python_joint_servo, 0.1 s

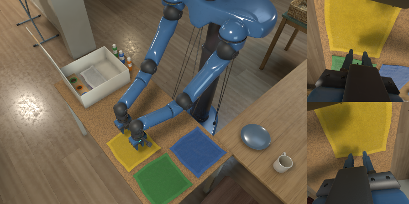R joints -23 53 38 0 -90 -68, 660 26 103, 0 0 -100, 100 1 0, 30. L joints -5 40 62 0 -101 -85, 659 169 103, 0 0 -100, -100 0 0, 30. Torso joints 669. Base. Camera 969 740 1408, -36 -47 -81, -78 62 -2
right.servo_j([-0.395, 0.918, 0.657, -0.003, -1.574, -1.182])
right.gripper.move(0.030)
left.servo_j([-0.080, 0.699, 1.074, 0.001, -1.769, -1.488])
left.gripper.move(0.030)
torso.move(0.669)
base.move(0.000, 0.000, 0.000)

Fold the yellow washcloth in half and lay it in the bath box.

right.servo_j([-0.395, 0.916, 0.676, -0.003, -1.591, -1.182])
left.servo_j([-0.080, 0.701, 1.086, 0.001, -1.782, -1.488])
torso.move(0.644)
